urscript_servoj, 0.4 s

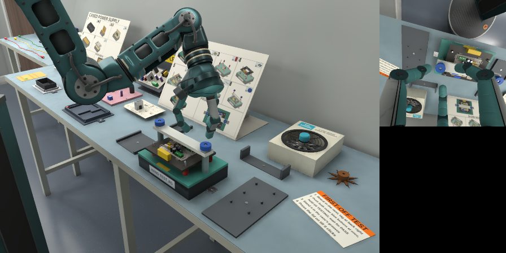R joints -25 11 108 -43 -109 -112, 427 85 184, 0 0 -100, -48 88 -1, 55, tips 0 -35 152, 32 18 153, -30 18 152. Torso joints 813. Base. Camera 427 -644 567, -4 88 -46, 100 4 -1
servoj([-0.4434, 0.1899, 1.8841, -0.7537, -1.9087, -1.9521])
rq_move(161)
set_thumb([0.000, -0.035, 0.152])
set_index([0.032, 0.018, 0.153])
set_middle([-0.030, 0.018, 0.152])
set_torso([0.813])
set_base([0.000, 0.000, 0.0000])

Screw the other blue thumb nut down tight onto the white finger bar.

servoj([-0.4475, 0.1806, 1.9378, -0.7663, -1.9476, -1.9861])
rq_move(160)
set_thumb([0.000, -0.036, 0.152])
set_middle([-0.031, 0.018, 0.152])
set_base([0.000, 0.000, -0.0003])
